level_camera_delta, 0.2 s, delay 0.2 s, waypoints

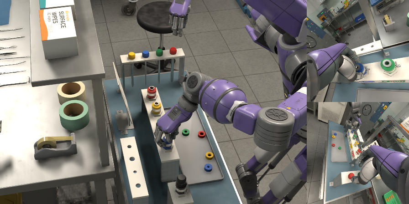R 112 994 1493, -1 100 1, -39 0 -92, 40, tips 15 19 124, 24 74 125, 6 74 126, -9 41 66. L 54 1114 1035, -1 100 1, 82 0 57, 26, tips 14 -25 124, 24 -65 125, 6 -66 125, -10 -42 56. Base. Camera 1268, 0 68 74, 100 -1 0

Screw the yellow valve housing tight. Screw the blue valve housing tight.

R500500500500500500499t500500500r500500500 L500500501498398498486t502488497i499507498m500506498r500500500 B500500500
